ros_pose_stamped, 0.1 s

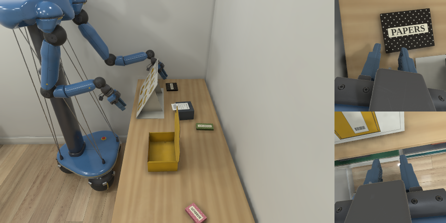R 390 -200 74, 57 0 -82, 1 -100 0, 35. L 680 252 73, 55 -15 -82, -26 -97 0, 35. Base. Camera 657 -1421 903, 2 81 -58, 100 -2 0
right_pose: {position: {x: 0.3903, y: -0.1996, z: 0.0743}, orientation: {x: -0.954, y: -0.003, z: -0.301, w: 0.000}}
right_gripper: {position: 0.0345}
left_pose: {position: {x: 0.6798, y: 0.2516, z: 0.0728}, orientation: {x: 0.947, y: -0.123, z: 0.295, w: 0.040}}
left_gripper: {position: 0.0345}
base: {forward: 0.0000, left: 0.0000, turn_left: 0.000}

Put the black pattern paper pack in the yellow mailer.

right_pose: {position: {x: 0.3902, y: -0.1998, z: 0.0742}, orientation: {x: -0.954, y: -0.003, z: -0.301, w: 0.000}}
left_pose: {position: {x: 0.7227, y: 0.2308, z: 0.0615}, orientation: {x: 0.946, y: -0.122, z: 0.297, w: 0.038}}
